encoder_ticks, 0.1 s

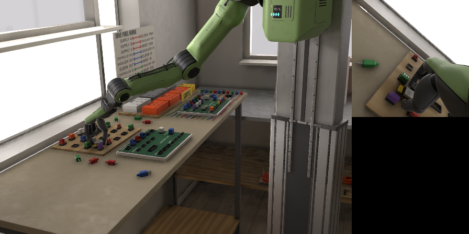R joints 15 34 65 -66 61, 489 -534 29, -4 -1 -100, 40 -92 -1, 19, tips 15 23 124, 15 71 125, 6 43 74, -10 40 66. Torso joints 898. Base. Camera 1311 617 545, -70 -65 -30, -67 74 -4
2224,2435,2786,1301,2742,19,15,23,124,15,71,125,6,43,74,-10,40,66,898,0,0,2048

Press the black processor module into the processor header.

2224,2434,2784,1303,2742,19,14,23,124,15,71,125,6,43,75,-10,40,67,898,0,0,2048
